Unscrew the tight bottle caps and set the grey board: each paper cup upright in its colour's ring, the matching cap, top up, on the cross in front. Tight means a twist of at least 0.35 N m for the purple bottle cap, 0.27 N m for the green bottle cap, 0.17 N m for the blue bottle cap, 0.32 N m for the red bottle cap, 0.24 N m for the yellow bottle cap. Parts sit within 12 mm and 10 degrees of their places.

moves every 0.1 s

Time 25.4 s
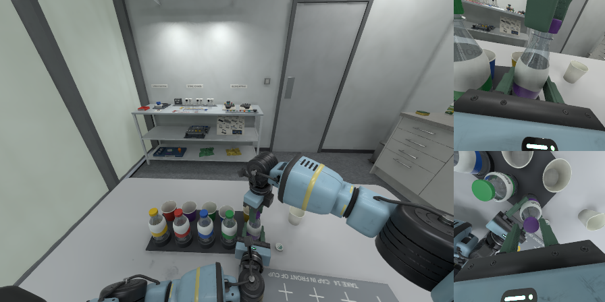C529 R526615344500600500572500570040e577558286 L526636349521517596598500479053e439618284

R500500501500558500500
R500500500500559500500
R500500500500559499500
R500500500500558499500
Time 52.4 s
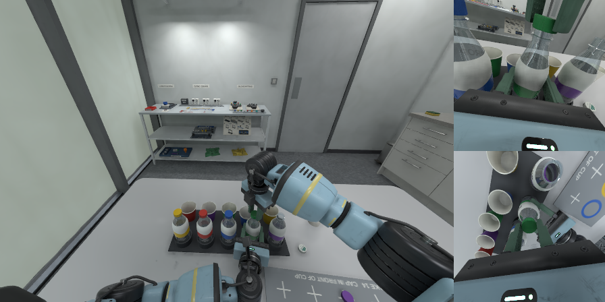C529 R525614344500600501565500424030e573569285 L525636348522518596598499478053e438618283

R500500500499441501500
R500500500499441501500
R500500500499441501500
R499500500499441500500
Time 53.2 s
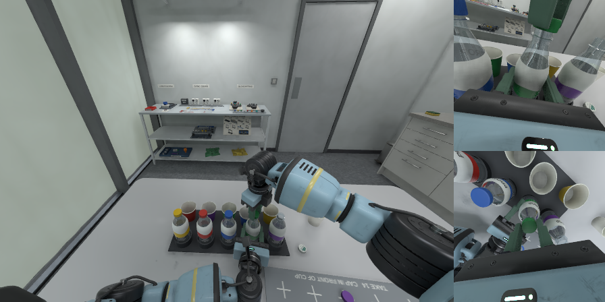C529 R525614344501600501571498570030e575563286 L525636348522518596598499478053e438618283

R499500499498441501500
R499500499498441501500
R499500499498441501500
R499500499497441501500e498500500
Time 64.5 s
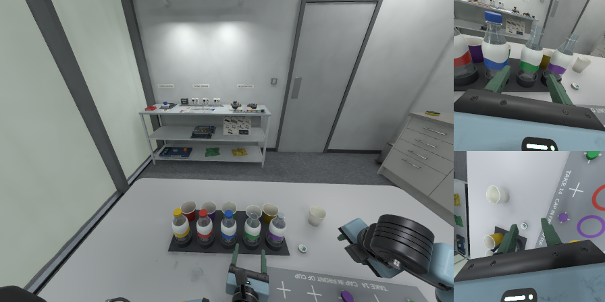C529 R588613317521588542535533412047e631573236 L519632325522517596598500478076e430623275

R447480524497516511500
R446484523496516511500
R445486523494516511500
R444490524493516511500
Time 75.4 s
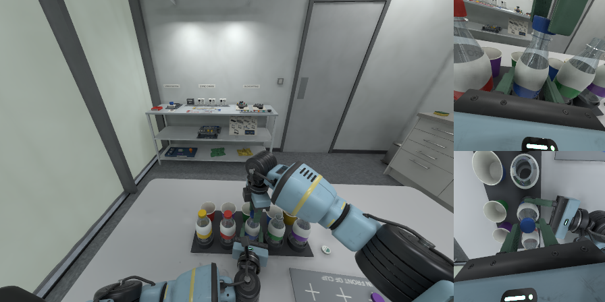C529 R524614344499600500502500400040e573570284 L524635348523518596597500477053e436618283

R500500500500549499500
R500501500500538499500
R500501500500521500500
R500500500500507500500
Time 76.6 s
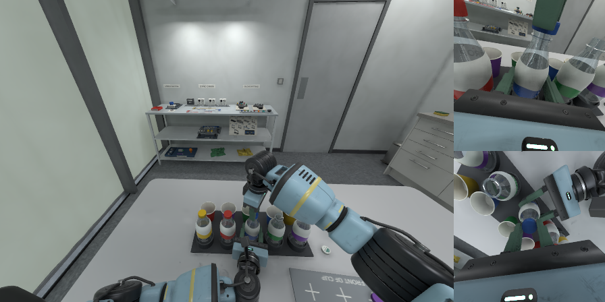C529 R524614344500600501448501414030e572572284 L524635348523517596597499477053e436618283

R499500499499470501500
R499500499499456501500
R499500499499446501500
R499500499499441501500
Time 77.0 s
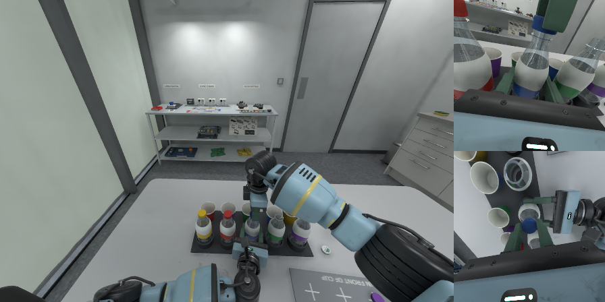C529 R524614344500600501494501400030e573570285 L524635348522517596597500477053e436618283

R499500499499441501500
R499500498499441500500
R499500498498440500500
R499500498498440500500
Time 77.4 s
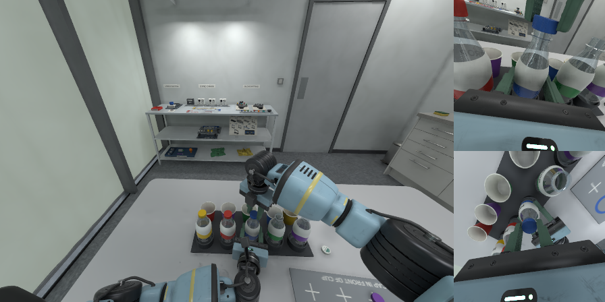C529 R524614344500600501579501439030e574566285 L524635347523517596597500477053e436618283

R499501498498440500500
R500501498498440500500
R500501498498440500500
R500501498498441500500
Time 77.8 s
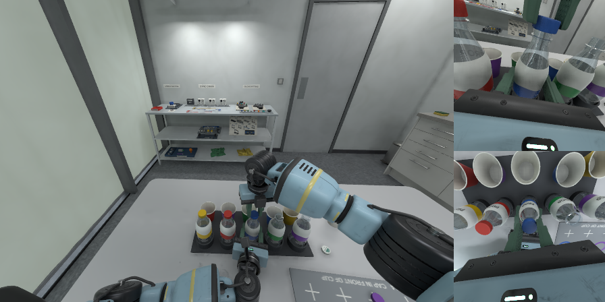C529 R524614344500600501597500522030e575564286 L524635347523517596597500477053e436618283

R500501498498441500500
R500501498498440501500
R500501498498440501500
R500501498498441500500
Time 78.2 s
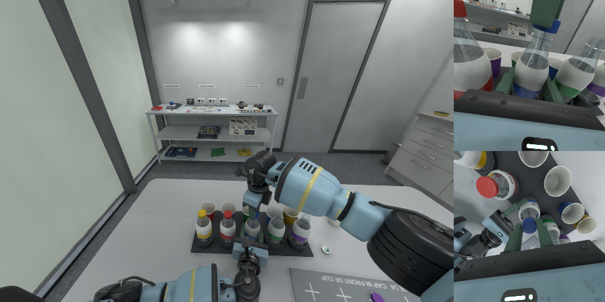C529 R524613344500600501546499589030e575561286 L524635348523517596597500477053e436618283

R500501498498441500500
R500501498498441501500
R501501498498440501500
R501501498498440500500
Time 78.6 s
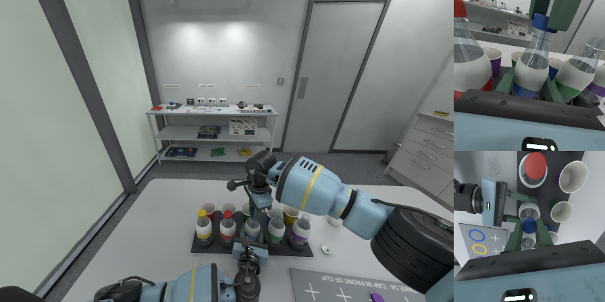C529 R524613344500600502462498592030e576560286 L524635348523517596597500477053e436618283

R500501498498440499500
R500501499498440499500
R501501499497440499500
R501501498498441499500
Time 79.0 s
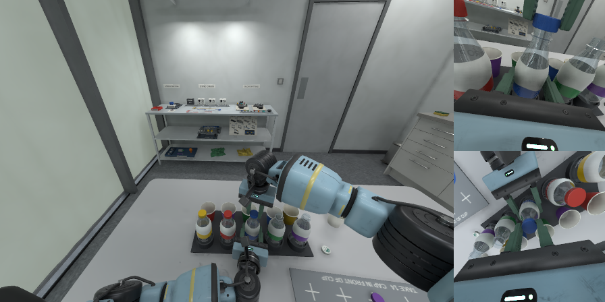C529 R524613344499600501404499529030e576558286 L524635348523518596597499477053e436618283

R501501499499443499500
R501501499499450499500
R500501499498462499511
R500501499499478499500
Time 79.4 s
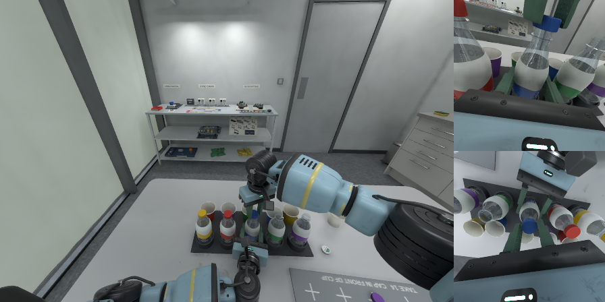C529 R524613344500600500409500459039e576557286 L524635348523517596597500477053e436618283

hold
R501500501500499500500
R501500501499503500510
R500500500500514500500
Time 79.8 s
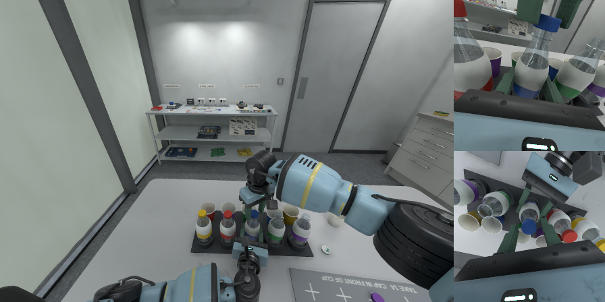C529 R524613344500600500411500454051e576557286 L524635348523518596597500477053e436618283

R499500500500528500500e500505499
R500501500500541500500
R500501500500550500500
R500500501500554499500
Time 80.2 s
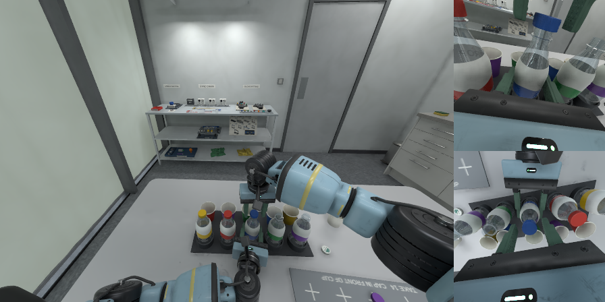C529 R524613344500600500400500508051e576559286 L524635348523518596597500477053e436618283

R500500501500555499500
R500500500500555500500
R500500500501555500500
R501501501504554499500
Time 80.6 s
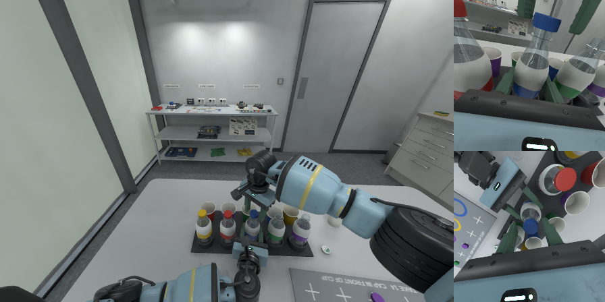C529 R524613344500600500438500578051e576560286 L524635348523518596597500477053e436618283

R500501501507552498500
R500500501509551499500e505510497
R500499501512551500500
R501500501514551501500
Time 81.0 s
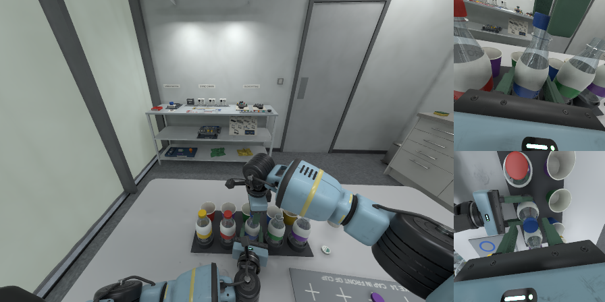C529 R524613344504599510500490600051e578563285 L524635348523518596597500477053e436618283

R501500502516550502500
R501500502518549504500
R500499501519549506500
R500499501520549509500e500517496
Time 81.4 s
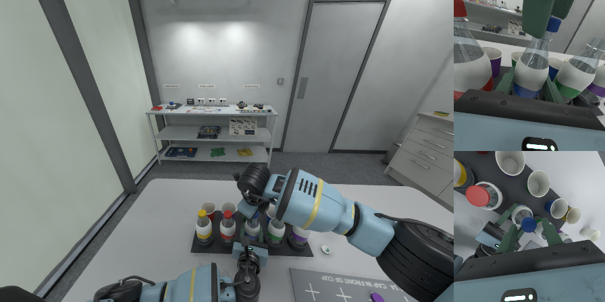C529 R525613345515594530573469561051e579566284 L524635348523518596597500477053e436618283

R500499502522548512500
R500499502522548514500
R500498501522548517490
R500499501520542517500e498513496
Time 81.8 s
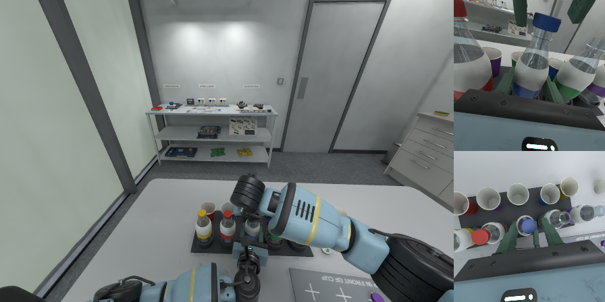C529 R525612345523586546597480488050e578575282 L524635348523518596597500477053e436618283

R500500501516533515460e501499500
R501500501510521511460e502492502
R501500500504510505500
hold
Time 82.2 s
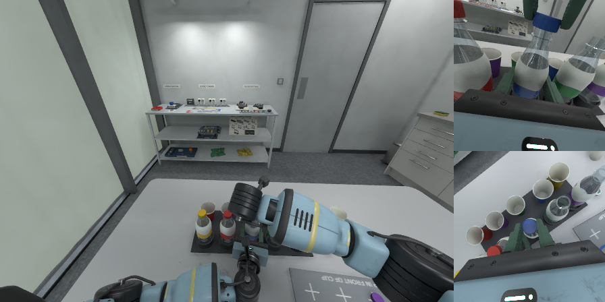C529 R525612345527582551589499454029e578574282 L524635348523517596597501477053e436618283

hold
R499500501501493501500e510493499
R499500501501483501500e522486498
R499500501500472502500
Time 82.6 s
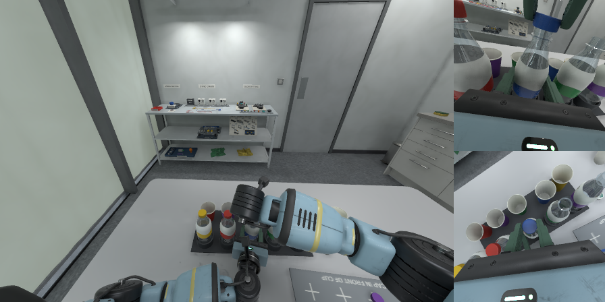C529 R525612345522582553593499464029e582571282 L524635348522517596597501477053e437618283

R498501501500463502500
R497500500500459502500
R496500499499458502500
R496500499499459502500
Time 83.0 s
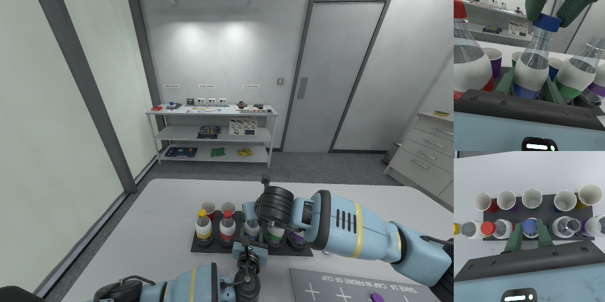C529 R524612346489582556598499521029e597568276 L524635348522517596597501477053e436618283

R496499499499460502500
R496499498499461502500
R496499498499463502500
R496498497499464502500
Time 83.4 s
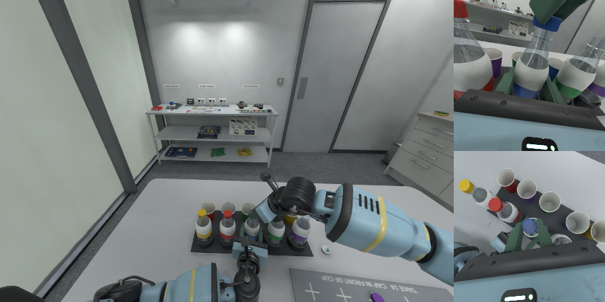C529 R524611345463582544575499566029e604566273 L524635348522517596597500478053e436618283

R496498497499464502500
R496498497499465502500
R496497497499467502500
R497498497499471501500
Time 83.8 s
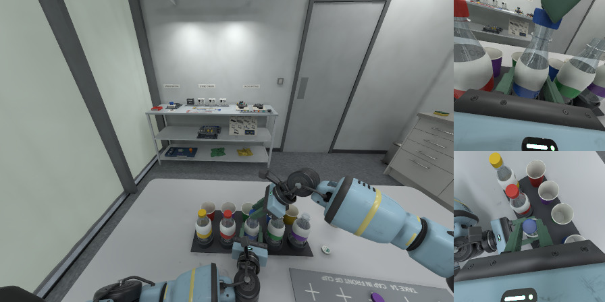C529 R523611345445582516527499596029e601567274 L524635348522517596597500478053e436618283

R499500498499480500500
R501501499499491500500
hold
hold
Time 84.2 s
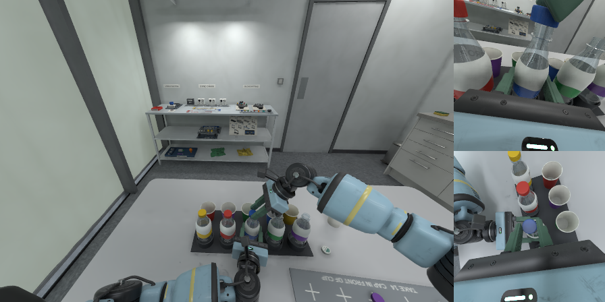C529 R523611344442582505509500600029e597568276 L524635348522518596597500477053e436618283

R500500501
hold
L500500500500500500500
hold
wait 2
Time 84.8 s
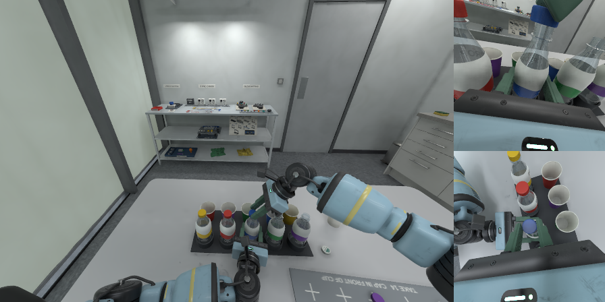C529 R523611344442582505510500600029e597567277 L524635348522518596597500477053e436618283

R504490497500503500500 L500500500500500500523
R509484493500507499500 L500500499
R521498485500515499500 L499499492
R531519475500523500500 L497497482
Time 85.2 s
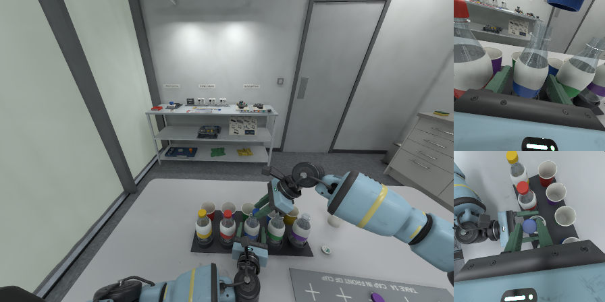C529 R527607341445582512521500598029e604566272 L524635347522518596597500477076e436618282

R537532468500528501500 L495496473
R538533467500529501500 L493494467
R538534467500530500500 L491494465
R538534468499530500500 L491495467
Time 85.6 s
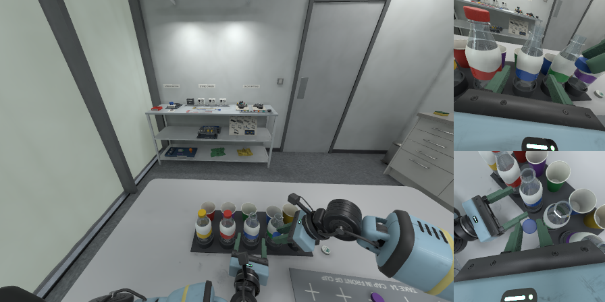C529 R543622327454582535560499580029e622571253 L521633333522518596597500477076e432622277

R539534468499530500500 L493497474
R540535468500529500500 L494500482
R539533469500528499500 L496500491
R536530472500527499500
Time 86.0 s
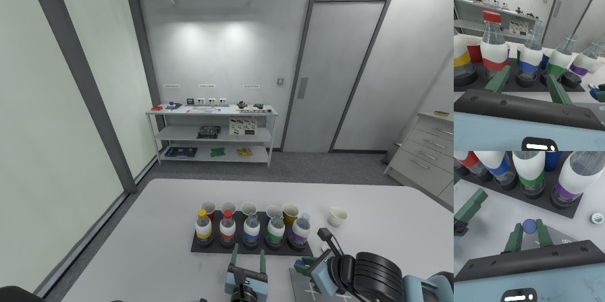C529 R558635315470582549585500552029e631577233 L518632325522518596597500477076e429623273

R528523478500521500500 L500500500
R519516485500514500500
R510508492500508500500
hold
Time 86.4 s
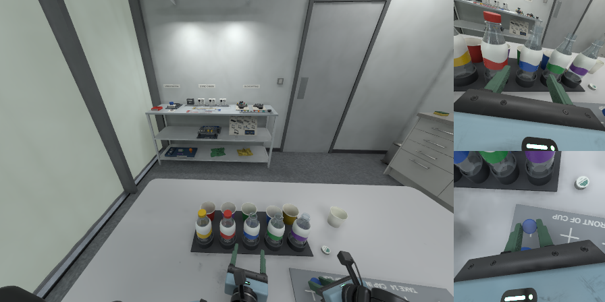C529 R569644306485582556597500526029e632581224 L518632325522518596597500477076e429623273

hold
hold
hold
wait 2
R500512499e498502502
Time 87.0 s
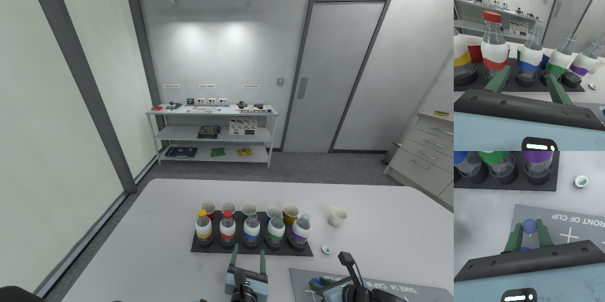C529 R569644306485582556597500526029e632581224 L518632325522518596597500477076e429623273

R499524499
R500525499
R500518499
R500509500
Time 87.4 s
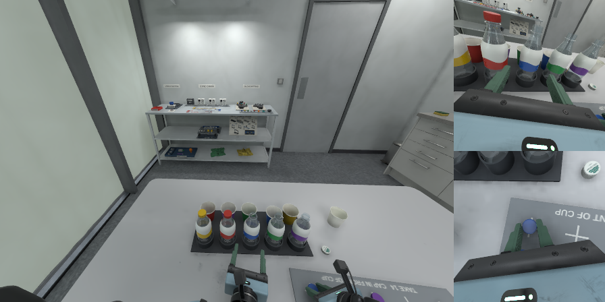C529 R569654306485582556597500526029e631584224 L518632325522518596597500477076e429623273

R500503500
hold
hold
R500500500500500500515
R500498499
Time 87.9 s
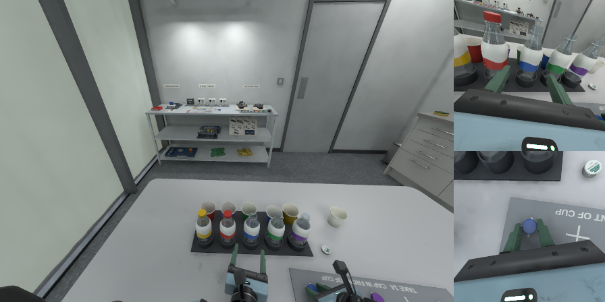C529 R569654306485582556597500526039e630585224 L518632325522518596597500477076e429623273

R501486497
R500472496498504502500
R494459502494516508500e504488507
R487451509490529515500e498493520
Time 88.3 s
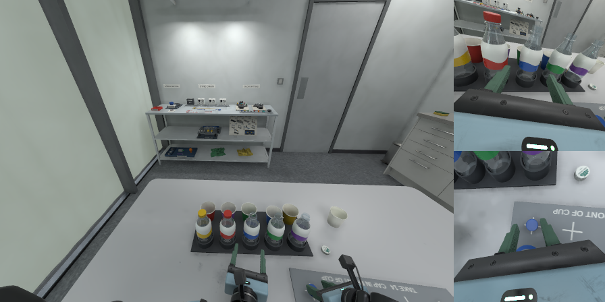C529 R568643305486583554599506516044e632581225 L518632325522518596597500477076e429623274

R479451518487538519500e488501536
R473456523485542519503e478507549
R469461528484544518500e467508557
R466466531483545516500e458507561
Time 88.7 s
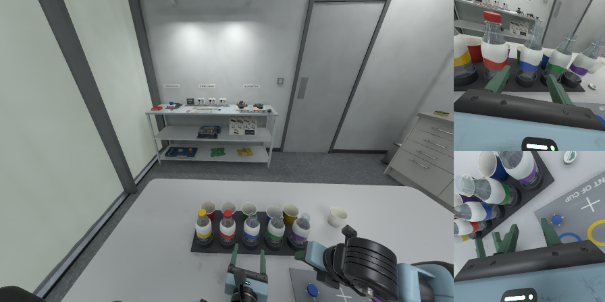C529 R558623314491590543584530454047e623583244 L518632325522518596597500478076e429623273

R463471533483545513500e450504562
R461475534483545511500e444500559
R459478535483545509500e440491554
R458480535484546507500e439478550
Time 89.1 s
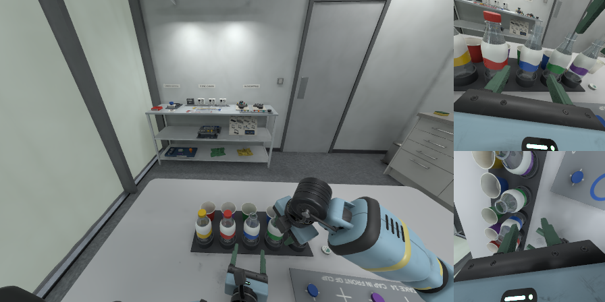C529 R541612328496597522529523407047e600582269 L518632325522518596597500478076e429623273

R460481533486543503500e440474541
R464483531487539501500e439475533
R471487525490531500500
R480491518493523499500
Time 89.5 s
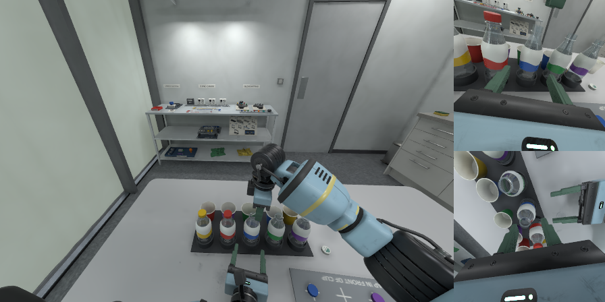C529 R525605341500600503473503404047e575571284 L518632325522518596597500478076e429623273

R490495510497514499500
R497498504 L501500500
hold
hold
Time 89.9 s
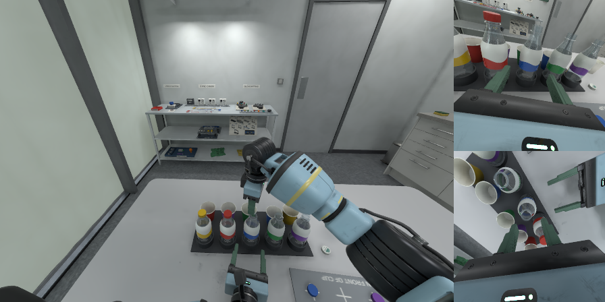C529 R522603344501600500461500408047e569568286 L518632325522518596597500477076e429623273

hold
hold
B500501500
B499506500
B497514500
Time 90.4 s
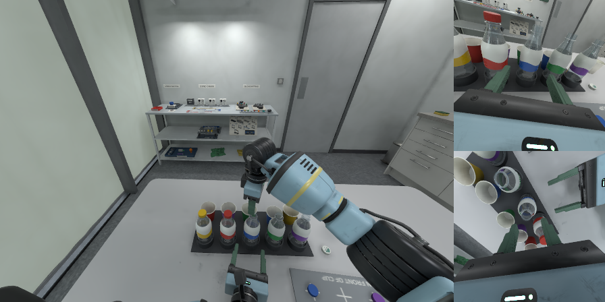C529 R522603344501600500462501408047e568568285 L518632325522518596597500477076e428623273

L498500500 B495522500
B494528499
B493531499
B493530500
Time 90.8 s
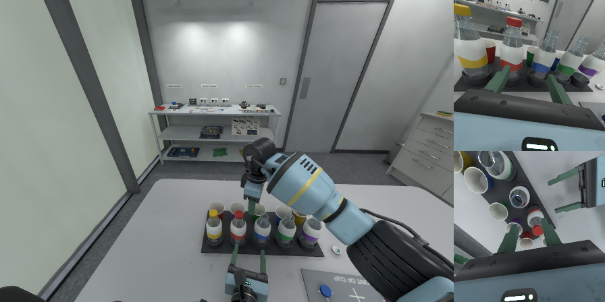C529 R523603344501600500462501408047e569569285 L518632325522518596597500478076e429623273

B494527500
B496521500
B498513500
hold
